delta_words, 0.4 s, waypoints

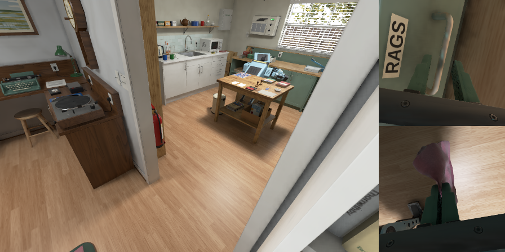R 1810 1039 3392, -1 100 0, 67 1 -74, 3. L 1635 1400 3742, 73 66 18, -53 71 -47, 31. Base. Camera 1604, 2 57 82, 100 -3 0

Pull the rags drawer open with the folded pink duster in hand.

R tipaway 0 close 3 L right 24 down 22 away 6 tipaway 0 B500500500
